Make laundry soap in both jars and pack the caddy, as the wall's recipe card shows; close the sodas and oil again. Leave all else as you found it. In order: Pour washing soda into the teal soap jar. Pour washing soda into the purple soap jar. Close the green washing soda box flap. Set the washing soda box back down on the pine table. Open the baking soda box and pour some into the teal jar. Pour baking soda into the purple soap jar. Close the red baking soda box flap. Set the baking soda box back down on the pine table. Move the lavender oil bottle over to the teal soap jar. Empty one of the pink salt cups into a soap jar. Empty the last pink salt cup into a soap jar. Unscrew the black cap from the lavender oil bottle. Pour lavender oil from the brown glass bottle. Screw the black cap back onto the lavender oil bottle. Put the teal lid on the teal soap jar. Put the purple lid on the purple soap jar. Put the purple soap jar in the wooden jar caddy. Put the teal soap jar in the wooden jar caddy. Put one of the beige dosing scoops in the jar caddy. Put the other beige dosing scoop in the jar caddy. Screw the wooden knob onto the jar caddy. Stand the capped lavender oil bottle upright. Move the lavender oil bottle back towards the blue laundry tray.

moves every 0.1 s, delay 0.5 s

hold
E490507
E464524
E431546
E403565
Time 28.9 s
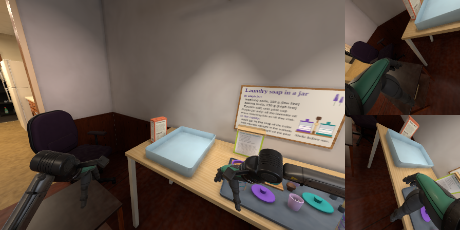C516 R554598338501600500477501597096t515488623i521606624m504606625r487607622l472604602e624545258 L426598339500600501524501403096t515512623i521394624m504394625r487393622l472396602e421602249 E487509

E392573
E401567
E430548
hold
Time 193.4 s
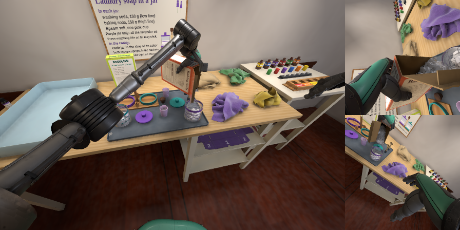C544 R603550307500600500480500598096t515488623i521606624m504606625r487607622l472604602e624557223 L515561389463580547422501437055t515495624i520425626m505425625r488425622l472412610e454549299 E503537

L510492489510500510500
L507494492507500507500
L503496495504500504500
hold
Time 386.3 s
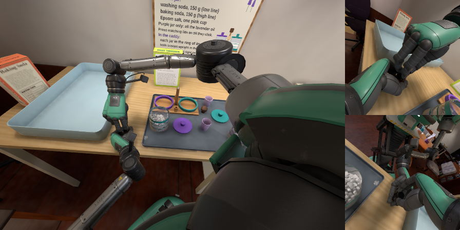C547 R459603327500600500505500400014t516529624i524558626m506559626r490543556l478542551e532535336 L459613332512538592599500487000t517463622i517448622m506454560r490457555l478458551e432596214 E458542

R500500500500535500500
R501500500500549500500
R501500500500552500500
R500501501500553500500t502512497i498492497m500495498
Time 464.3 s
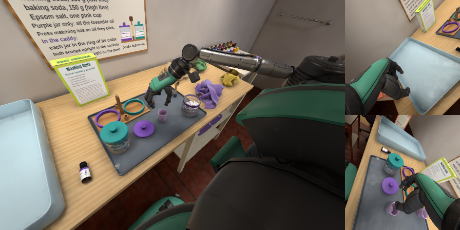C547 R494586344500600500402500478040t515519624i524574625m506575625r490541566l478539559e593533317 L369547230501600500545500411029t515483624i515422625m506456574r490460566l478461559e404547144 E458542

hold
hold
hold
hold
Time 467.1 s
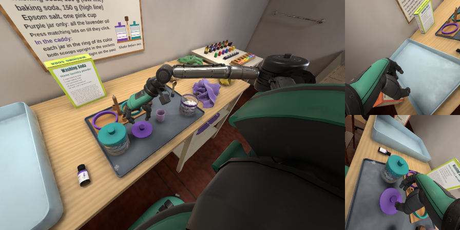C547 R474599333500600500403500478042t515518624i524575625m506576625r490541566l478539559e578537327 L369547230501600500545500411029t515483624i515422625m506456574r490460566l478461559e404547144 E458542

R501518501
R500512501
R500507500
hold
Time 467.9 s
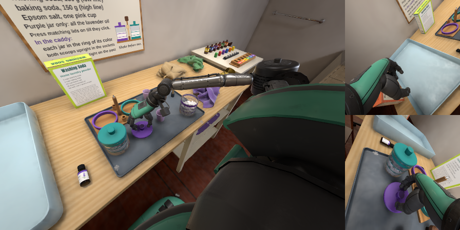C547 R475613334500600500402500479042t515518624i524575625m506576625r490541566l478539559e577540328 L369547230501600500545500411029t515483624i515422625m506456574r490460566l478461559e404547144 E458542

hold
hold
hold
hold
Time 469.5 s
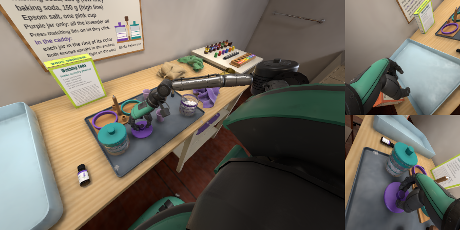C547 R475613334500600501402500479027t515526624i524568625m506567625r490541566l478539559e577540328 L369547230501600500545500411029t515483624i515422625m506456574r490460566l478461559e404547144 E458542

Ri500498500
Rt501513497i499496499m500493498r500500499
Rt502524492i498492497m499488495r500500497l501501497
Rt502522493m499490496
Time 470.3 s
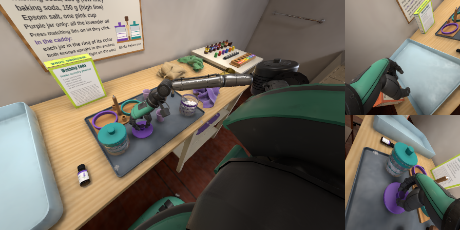C547 R475613334500600501402500479017t516530624i524562625m506562625r490541565l478539558e577540328 L369547230501600500545500411029t515483624i515422625m506456574r490460566l478461559e404547144 E458542

Ri498489496l500500498
Rt502525490m499487494r500501497l500501498
Ri498488496l500501498
R500499500t502526490r500501498l500501498
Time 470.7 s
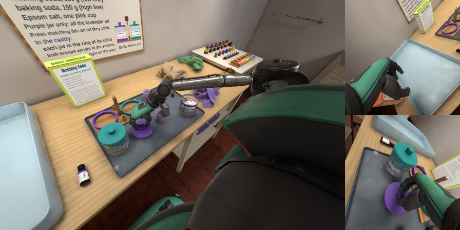C547 R475613334500600501402500479017t516530624i524562625m507562625r490541561l479540555e577540328 L369547230501600500545500411029t515483624i515422625m506456574r490460566l478461559e404547144 E458542

R500494500i498487496m500486494r500501498
R501488500t502526490
R503478501t502527489i497487495r499501499
R507469504
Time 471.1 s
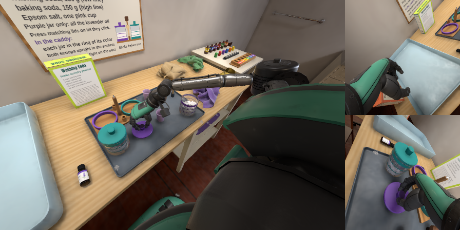C547 R475613334500600501402500479016t516531624i524562625m506562625r490541558l478541552e577540328 L369547230501600500545500411029t515483624i515422625m506456574r490460566l478461559e404547144 E458542

R514463509
R522461514
R529461519t503530488i498485495m498484493
R534465522
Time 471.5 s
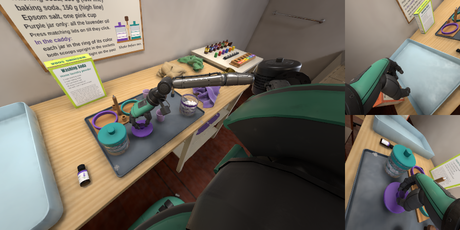C547 R476608334500600501402500479016t516531624i524562625m507562625r490542556l478542551e578539327 L369547230501600500545500411029t515483624i515422625m506456574r490460566l478461559e404547144 E458542

R539475525499499500500
R542485528t503530487i497485494
R545494530
R548499531
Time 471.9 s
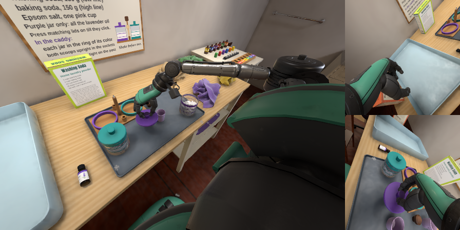C547 R484592340500600501402500479016t516531624i524562625m506562625r489542556l478542551e586535322 L369547230501600500545500411029t515483624i515422625m506456574r490460566l478461559e404547144 E458542

R548500532e511501488 Le500499500
R547500531
R545500530
R541500527
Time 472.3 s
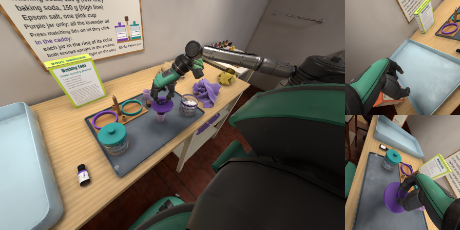C547 R502584352499600500402499478015t516531624i525562625m505562625r489542556l478542551e595532315 L369547230501600500545500411029t515483624i515422625m506456574r490460566l478461559e404547144 E458542

R530499520
R519500512
R509500505
hold
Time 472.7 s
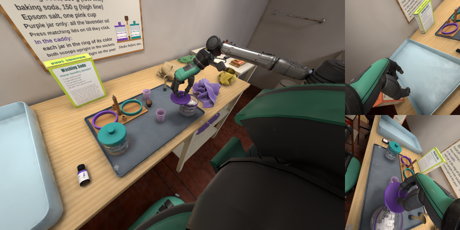C548 R523584365499600500402499478015t516532624i524562625m505562625r489542556l478542551e599532310 L369547230501600500545500411029t515483624i515422625m506456574r490460566l478461559e404546144 E458542

hold
Rt502529488i497484494
hold
hold
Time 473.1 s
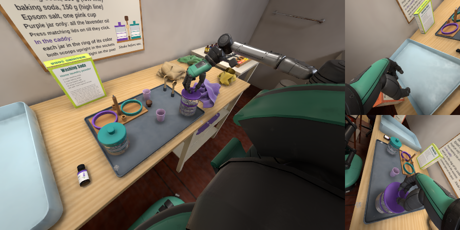C548 R533584371500600500402500478015t516532624i524562625m505562625r489542556l478542551e599532310 L369547230501600500545500411029t515483624i515422625m506456574r490460566l478461559e404546144 E458542

hold
hold
hold
hold
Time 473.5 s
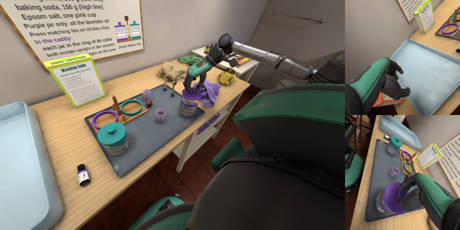C547 R533584371500600500402500478015t516531624i525562625m505562625r489542556l478542551e599532310 L369547230501600500545500411029t515483624i515422625m506456574r490460566l478461559e404546144 E458542

hold
R500507501
R499513502
R499515502
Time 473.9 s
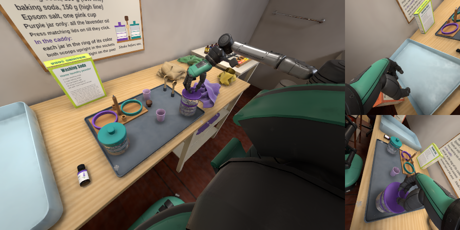C547 R533584371500600500402500478015t516531624i525562625m505562625r489542556l478542551e599532310 L369547230501600500545500411029t515483624i515422625m506456574r490460566l478461559e404546144 E458542

R499515502
R500513501
R500510500
R500509500
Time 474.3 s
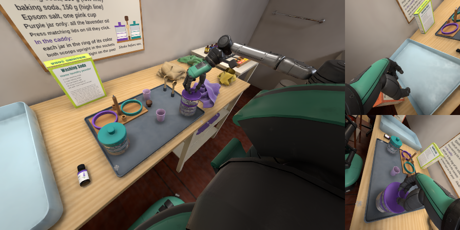C547 R532587371500600500402500478015t516531624i525562625m505562625r489542556l478542551e599532310 L369547230501600500545500411029t515483624i515422625m506456574r490460566l478461559e404546144 E458542

R500511500
R500512501
R500513500
Rt503530487i497486495
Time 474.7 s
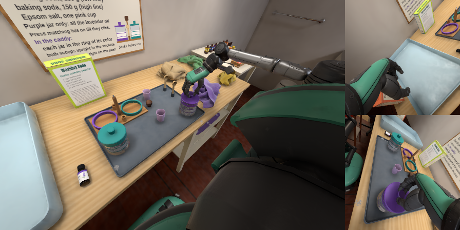C547 R532592372500600500402500478015t516531624i525562625m505561625r489542556l478542551e598532311 L369547230501600500545500411029t515483624i515422625m506456574r490460566l478461559e404546144 E458542

hold
hold
hold
R501512500
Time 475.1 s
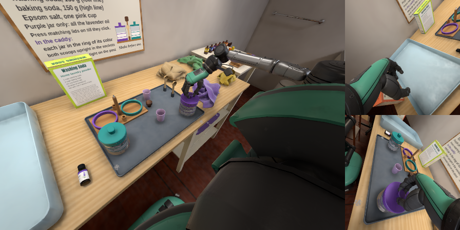C547 R532593373499600501402500478014t515531624i525561624m505560624r489542556l478542551e598532312 L369547230501600500545500411029t515483624i515422625m506456574r490460566l478461559e404547145 E458542

R501513501
R501514500
R501515500
hold
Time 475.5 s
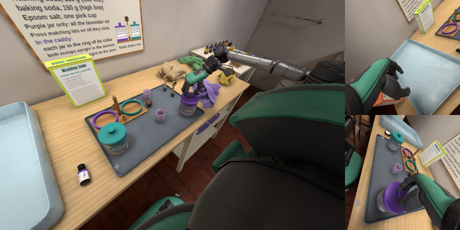C547 R532593372499600501402500478014t515531624i525561624m505560624r489542556l478542551e598532312 L369547230501600500545500411029t515483624i515422625m506456574r490460566l478461559e404546145 E458542

hold
hold
hold
hold
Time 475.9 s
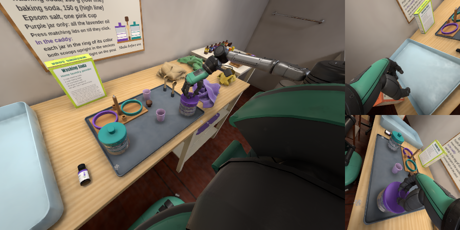C547 R532594373499600501402500478014t515531623i525561624m505560624r489542556l478542551e598532312 L369547230501600500545500411029t515483624i515422625m506456574r490460566l478461559e404546145 E458542

hold
R501510500
R501505500
R501496500
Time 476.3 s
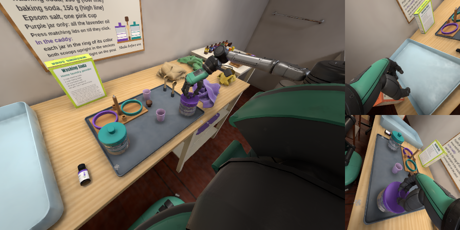C547 R532594373499600501402500478014t515531623i525561624m505560624r489542556l478542551e598532312 L369547230501600500545500411029t515483624i515422625m506456574r490460566l478461559e404546145 E458542

R500486500
R496477499500501500500
R489471496501503500500
R475469492500507500500
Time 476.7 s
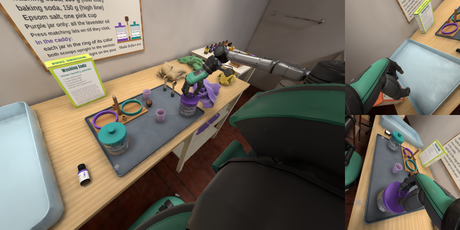C547 R532593372500600501402500478014t515531623i525561625m505560624r489542556l478542551e598532312 L369547230501600500545500411029t515483624i515422625m506456574r490460566l478461559e404546145 E458542

R462469490500512500500
R452471489500514500500
R448473488500515500500
R447473487500516500500
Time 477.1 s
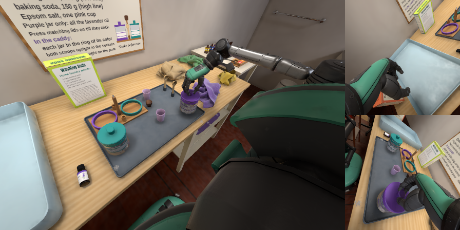C548 R530586371500600501402500480015t515532623i525562625m505561625r489542556l478542551e598532310 L369547230501600500545500411029t515483624i515422625m506456574r490460566l478461559e404546144 E458542

R447472487500516500500
R447472487500516501500
R447473487500516501500e472495523
R448474487500516500500e468492523
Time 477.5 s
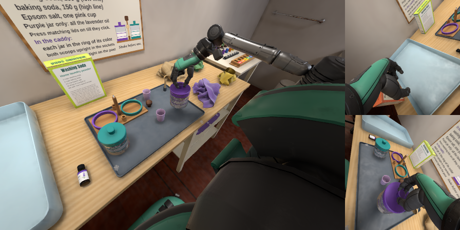C548 R511574367501600501400501499015t515532623i525562625m505561625r489542556l478542551e596531314 L369547230501600500545500411029t515483624i515422625m506456574r490460566l478461559e404546144 E458542

R452474488500515500500e466490521
R464482491500512500500
R477487494500508501500
R490493497
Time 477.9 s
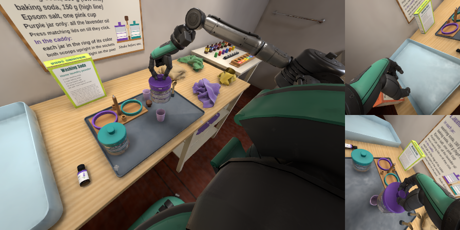C547 R488563362501600500403501523015t515532623i525562625m505561625r489542556l478542551e585531323 L369547230501600500545500411029t515483624i515422625m506456574r490460566l478461559e404546144 E458542

R498496499
hold
Rt503529488m501485492
hold
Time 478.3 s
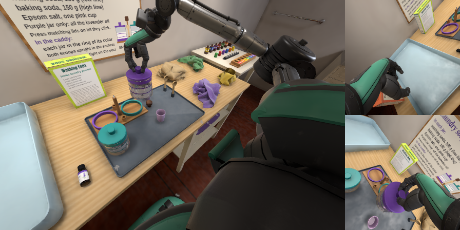C547 R472555358501600500408501539015t515532623i525562625m505561625r489542556l478542551e573528330 L369548230501600500545500411029t515483624i515422625m506456574r490460566l478461559e405546144 E458542

R500496500
R500490500
R501482499
R501472499
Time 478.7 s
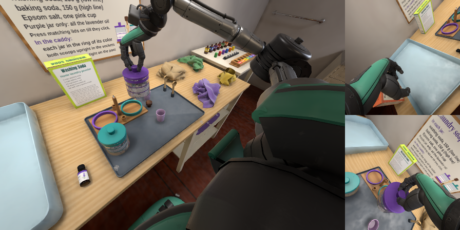C547 R471555358500600500408500540015t515532624i525562625m505561625r489542556l478542551e572528330 L369547230501600500545500411029t515483624i515422625m506456574r490460566l478461559e404546144 E458542

R500467499
R499471499
R500481499
R500490499
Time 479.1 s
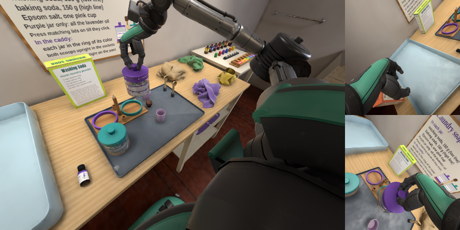C547 R471551358500600500408500540015t516532624i525562625m507561625r489542556l478542551e572527330 L369547230501600500545500411029t515483624i515422625m506456574r490460566l478461559e404546144 E458542

hold
R501498500
hold
hold
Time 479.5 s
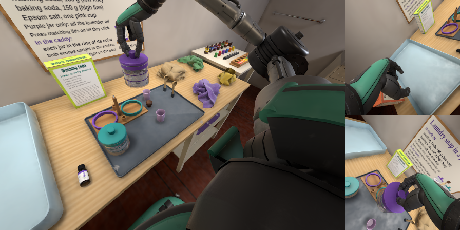C547 R471540358500600500408500540015t516532624i525562625m507561625r489542556l478542551e569524331 L369547230501600500545500411029t515483624i515422625m506456574r490460566l478461559e404546144 E458542

hold
hold
B498504508
B492512523
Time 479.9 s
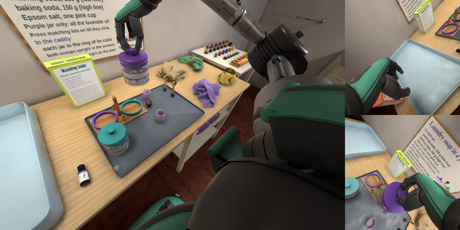C547 R471540358500600500408500540015t516532624i525562625m507561625r489542556l478542551e569524331 L369547230501600500545500411029t515483624i515422625m506456574r490460566l478461559e404546144 E458542

B486521540
B481527553
B479531560
B478531561
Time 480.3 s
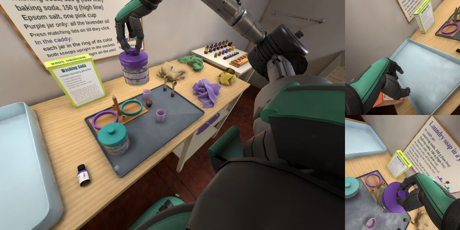C548 R471540358500600500408500540015t516532624i525562625m507561625r489542556l478542551e568524331 L369547230501600500545499411029t515483624i515422625m506456574r490460566l478461559e404546143 E458542

B481528555
B485521543
B492512526
hold
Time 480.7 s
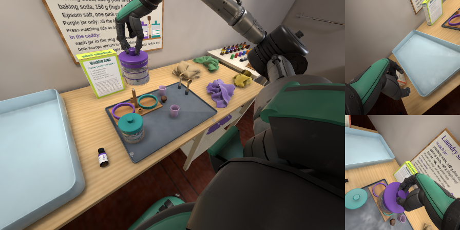C547 R471540358500600500408500540015t516532624i525562625m507561625r489542556l478542551e569524332 L369548230501600500545500411029t515483624i515422625m506456574r490460566l478461559e405546144 E458542

hold
hold
hold
hold
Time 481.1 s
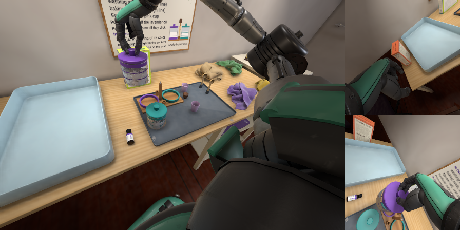C547 R471539358500600500408500540015t516532624i525562625m507561625r489542556l478542551e569524333 L369548230501600501545500411029t515483624i515422625m506456574r490460566l478461559e405547145 E458542

hold
hold
hold
hold
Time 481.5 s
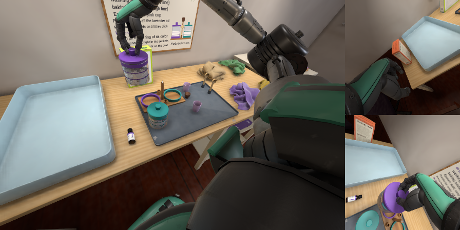C548 R471540358500600500408500540015t516532624i525562625m507561625r489542556l478542551e568524331 L369547230501600500545499411029t515483624i515422625m506456574r490460566l478461559e404546143 E458542

hold
R502505504
R504515510500499500500
R506529519500498500500t503529488i497486495m499484492
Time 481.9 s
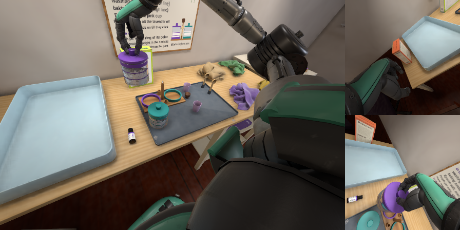C547 R471540358500600500408500540015t516532624i525562625m507561625r489542556l478542551e569524331 L369547230501600500545500411029t515483624i515422625m506456574r490460566l478461559e404546144 E458542

R508540526500497500500
R510547530500497500500
R510548531500497500500
R510546530501497501500
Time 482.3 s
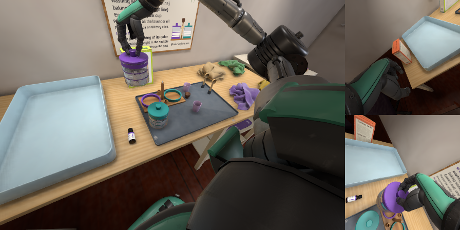C547 R472543360500600500408500539015t516532624i525562625m507561625r489542556l478542551e570525331 L369547230501600500545500411029t515483624i515422625m506456574r490460566l478461559e404546144 E458542

R509543528501497501500
R507533521
R504520513500499500500e499502500
R502508506
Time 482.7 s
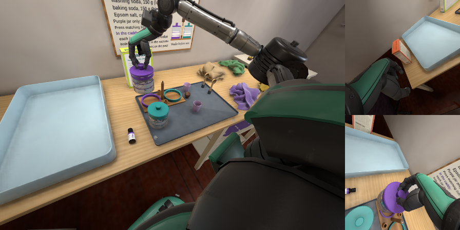C548 R475563372501600500406501535015t517531624i526562625m507561625r489542556l478542551e572531330 L369547230501600500545500411029t515483624i515422625m506456574r490460566l478461559e404546144 E458542

hold
hold
hold
hold
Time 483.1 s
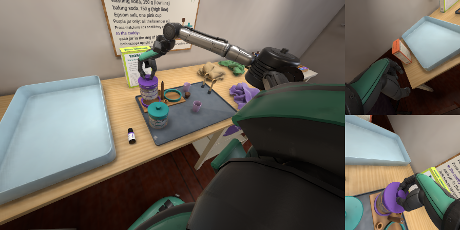C548 R479579382500600500405500532015t517531624i526562625m507561625r489542556l478542551e572535330 L369547230501600500545500411029t515483624i515422625m506456574r490460566l478461559e404546144 E458542

hold
R501497499
R501496499
hold
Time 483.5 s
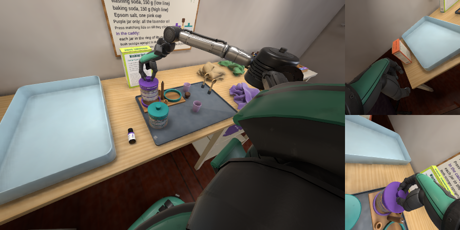C547 R479579383500600500405500532015t517531624i526562625m507561625r489542556l478542551e572535331 L369548230501600500545500411029t515483624i515422625m506456574r490460566l478461559e404547144 E458542

hold
R500498500
hold
hold
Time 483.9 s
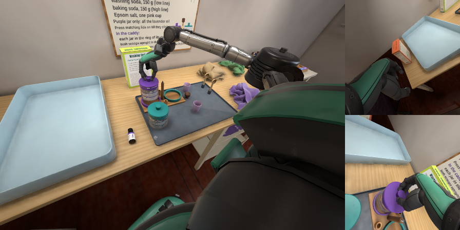C547 R479579383500600500405500532015t517531624i526562625m507561625r489542556l478542551e572534331 L369548230501600500545500411029t515483624i515422625m506456574r490460566l478461559e404547144 E458542

hold
hold
hold
hold
